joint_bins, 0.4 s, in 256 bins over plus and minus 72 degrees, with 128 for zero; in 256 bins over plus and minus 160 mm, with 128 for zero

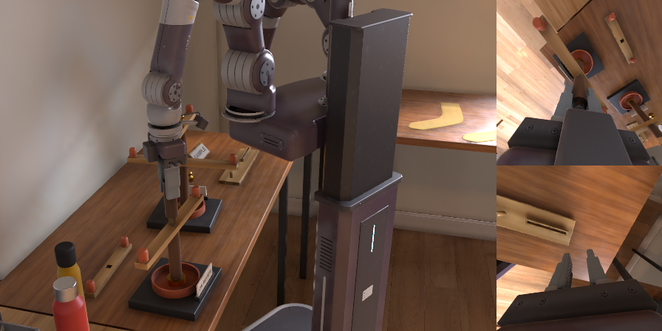R joints 6 37 50 71 -1 22 116, 448 -231 103, 0 0 -100, 85 -52 1, 30. L joints 100 12 24 121 0 24 -27, 10 476 269, 0 0 -100, 96 -29 0, 27. Torso joints 779. Base. Camera -903 1137 856, 64 -63 -43, -70 -71 -1

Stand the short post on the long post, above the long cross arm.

128 128 128 128 128 128 128 81 128 130 130 127 128 125 128 0 128 128 128 128
